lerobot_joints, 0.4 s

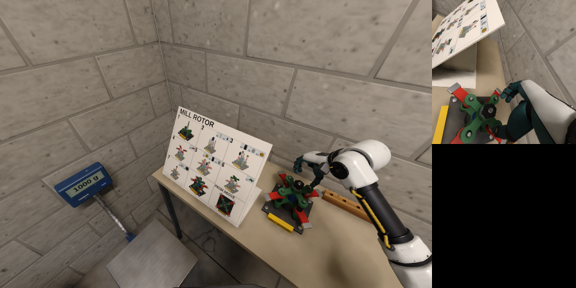R joints 11 47 120 51 -83 6, 457 -349 200, -1 -1 -100, 95 30 -1, 55, tips 13 11 124, 24 82 125, 7 81 125, -10 41 60, -21 39 55. Torso joints 434. Base. Camera 76 -9 696, 76 -3 -65, -4 -100 0
{"j1.pos": 10.6, "j2.pos": 46.8, "j3.pos": 119.7, "j4.pos": 50.7, "j5.pos": -83.1, "j6.pos": 6.2, "grip.pos": 58, "thumb_x.pos": 13.2, "thumb_y.pos": 10.7, "thumb_z.pos": 124.1, "index_x.pos": 24.4, "index_y.pos": 81.8, "index_z.pos": 125.0, "middle_x.pos": 6.6, "middle_y.pos": 80.6, "middle_z.pos": 125.0, "ring_x.pos": -9.9, "ring_y.pos": 41.1, "ring_z.pos": 60.4, "little_x.pos": -21.4, "little_y.pos": 39.2, "little_z.pos": 55.1, "t1.pos": 433.8, "forward.pos": 0.0, "left.pos": 0.0, "turn_left.pos": 0.0}

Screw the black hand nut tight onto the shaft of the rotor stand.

{"j1.pos": 10.4, "j2.pos": 47.2, "j3.pos": 117.2, "j4.pos": 34.6, "j5.pos": -86.5, "j6.pos": 29.2, "grip.pos": 56, "thumb_x.pos": 14.8, "thumb_y.pos": 12.2, "thumb_z.pos": 124.8, "index_x.pos": 24.2, "index_y.pos": 81.3, "index_z.pos": 125.7, "middle_x.pos": 6.3, "middle_y.pos": 81.0, "middle_z.pos": 125.0, "ring_x.pos": -9.9, "ring_y.pos": 39.9, "ring_z.pos": 65.0, "little_x.pos": -21.6, "little_y.pos": 39.3, "little_z.pos": 59.2, "t1.pos": 433.7, "forward.pos": -0.1, "left.pos": 0.2, "turn_left.pos": 0.0}
